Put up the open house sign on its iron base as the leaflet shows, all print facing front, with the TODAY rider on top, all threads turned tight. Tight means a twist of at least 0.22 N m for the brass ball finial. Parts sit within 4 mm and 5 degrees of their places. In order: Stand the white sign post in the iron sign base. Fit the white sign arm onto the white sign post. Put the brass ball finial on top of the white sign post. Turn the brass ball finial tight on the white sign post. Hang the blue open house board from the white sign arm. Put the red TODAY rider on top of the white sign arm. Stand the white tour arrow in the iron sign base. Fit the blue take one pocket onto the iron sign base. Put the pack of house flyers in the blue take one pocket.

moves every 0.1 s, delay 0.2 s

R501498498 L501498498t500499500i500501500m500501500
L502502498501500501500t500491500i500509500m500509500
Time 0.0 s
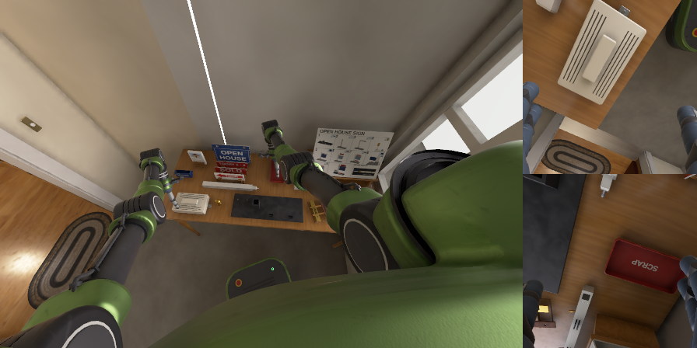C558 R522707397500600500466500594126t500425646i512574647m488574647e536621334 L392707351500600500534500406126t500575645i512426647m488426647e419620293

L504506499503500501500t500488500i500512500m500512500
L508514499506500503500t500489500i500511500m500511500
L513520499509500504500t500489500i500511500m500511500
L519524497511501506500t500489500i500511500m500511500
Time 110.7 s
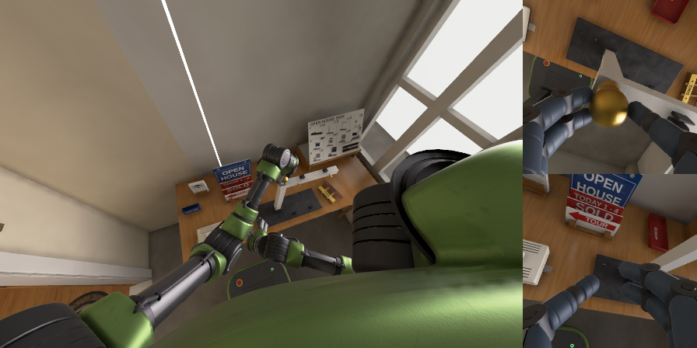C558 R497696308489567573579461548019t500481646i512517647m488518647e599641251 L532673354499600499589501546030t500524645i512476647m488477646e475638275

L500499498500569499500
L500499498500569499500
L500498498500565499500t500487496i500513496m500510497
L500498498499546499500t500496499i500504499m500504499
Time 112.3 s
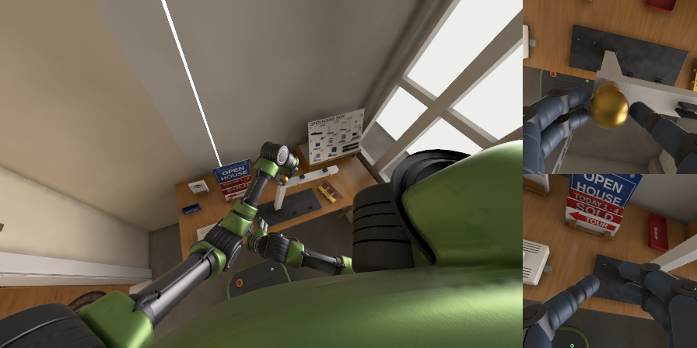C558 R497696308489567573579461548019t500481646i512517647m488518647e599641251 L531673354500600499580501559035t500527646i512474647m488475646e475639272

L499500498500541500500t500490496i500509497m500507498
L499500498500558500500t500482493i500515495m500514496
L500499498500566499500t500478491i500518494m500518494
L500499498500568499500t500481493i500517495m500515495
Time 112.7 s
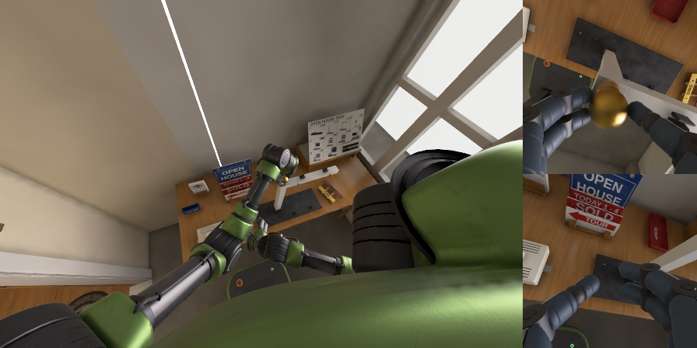C558 R497696308489567573579461548019t500481646i512517647m488518647e599641251 L531673354499600499589501546030t500524645i512476646m488477646e475638275

L500498498500569499500t500479492i500518494m500517494
L500498499500568499500t500482494i500516495m500515495
L500498498500565499500t500487496i500513496m500511497
L500498498500546499500t500486496i500514496m500512497
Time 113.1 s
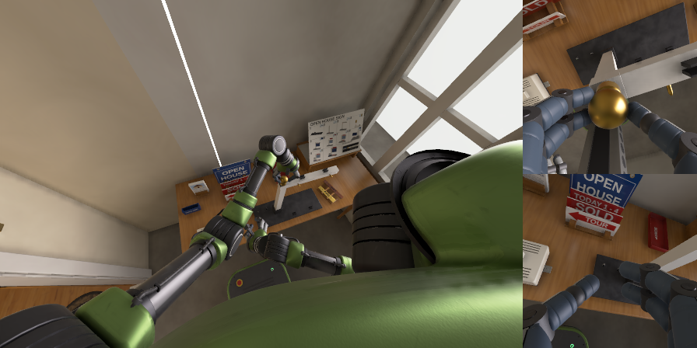C558 R497696308489567573579461548019t500481646i512517647m488518647e599641251 L531673354499600500595501469028t500523644i512477646m488478646e477630285

L500498498499525499500t500487496i500513496m500511497
hold
Lt500485495m500512496
Lt500483494i500515495m500513495
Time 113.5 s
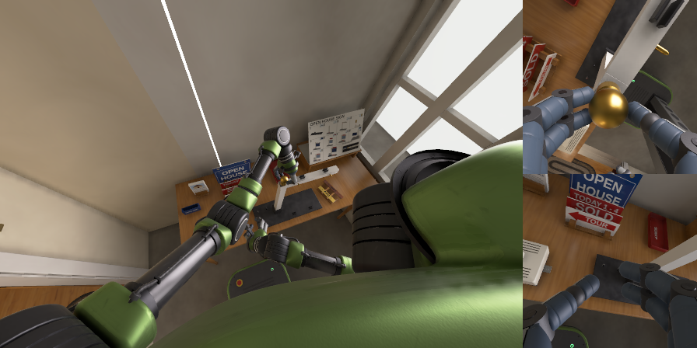C558 R497696308489567573579461548019t500481646i512517647m488518647e599641251 L531673354500600500569500427029t500523644i512477646m488478646e480623290

Lt500481493i500516495m500515495
Lt500480493i500517494m500516495
hold
L499500499t500481493
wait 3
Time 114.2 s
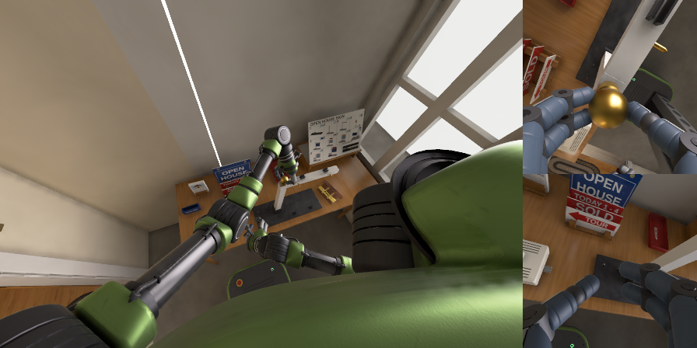C558 R497696308489567573579461548019t500481646i512517647m488518647e599641251 L532673354500600499568499427028t500523644i512477646m488478646e480623290

Lt500491497i500509498m500508498
L500500498501497500500t500500501i500501500m500501500
L500500499501479500500t500501500i500499500m500499500
L500500499501457500500t500502500i500497500m500497500
L499500499500441500500
L499499498500434500500t500501500
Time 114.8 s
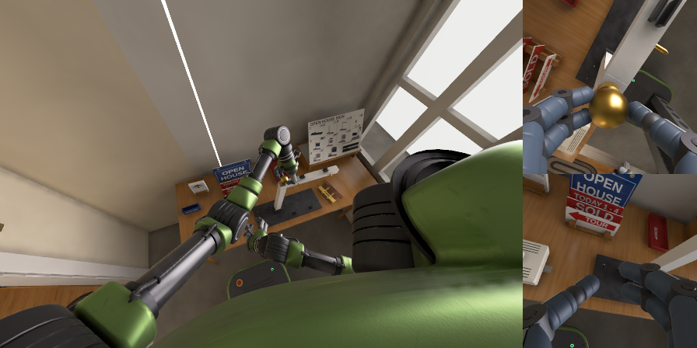C558 R497696308489567573579461548019t500481646i512517647m488518647e599641251 L532673354500600500577500436032t500525645i512476647m488476646e479627287

L499499498500432499500
L500499498500432499500
L500499499501432499500
L500498499501436499500t500502500i500504500m500503500
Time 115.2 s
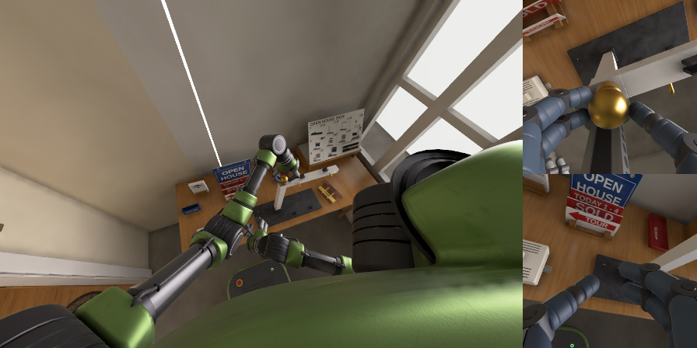C558 R497696308489567573579461548019t500481646i512517647m488518647e599641251 L531673354499600499600501507035t500526645i512474647m488474646e475636277

L501499499501454499500i500505500m500504500
L500499499501479499500i500505500m500504500
L500500499500513500500t500498500i500501500m500501500
L499500498500541500500t500489498i500508498m500507498
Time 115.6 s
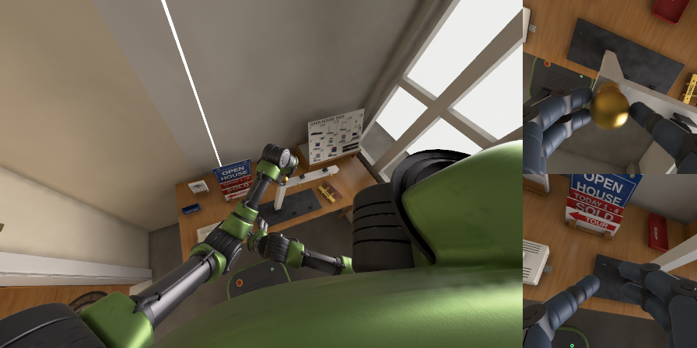C558 R497696308489567573579461548019t500481646i512517647m488518647e599641251 L532673355500600500575500567035t500528645i512476647m488476646e475640271

L500499498500558500500t500479493i500515494m500514495
L500499498500566499500t500474489i500520492m500519493
L500498498500568499500t500477491
L500497498500569499500i500520493m500520493
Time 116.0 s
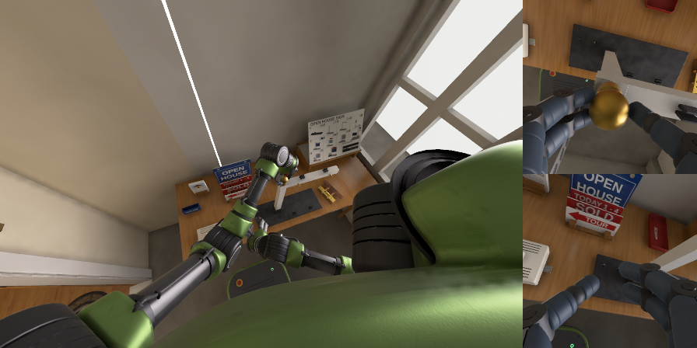C558 R497696308489567573579461548019t500481646i512517647m488518647e599641251 L532673354499600499596501528029t500524644i512478646m488478646e475636277

L500497498500569499500t500480493i500518494m500518494
L500497498500565498500t500483495i500516495m500515496
L500497498500546498500t500482494m500516495
L500497498500525499500t500485496i500514496m500513496
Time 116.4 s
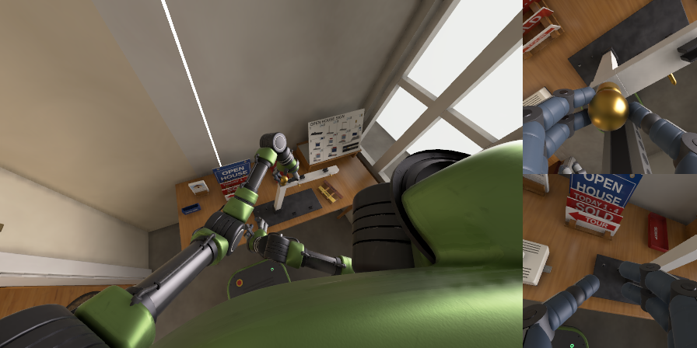C558 R497696308489567573579461548019t500481646i512517647m488518647e599641251 L531673354499600500587501451028t500524644i512478646m488478646e479627287

Lt500484495
Lt500482494i500516495m500515495
Lt500481493i500517494m500516495
L500498499500500500500t500480493
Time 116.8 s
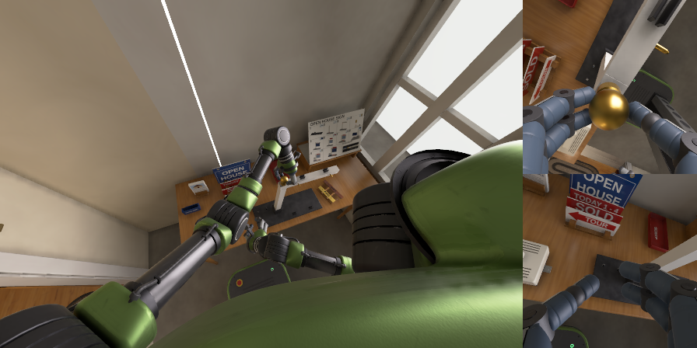C558 R497696308489567573579461548019t500481646i512517647m488518647e599641251 L531673353500600500568500427029t500524644i512478647m488479646e480624289

Lt500481493
hold
Lm500515495
Lt500491498i500508498m500508498
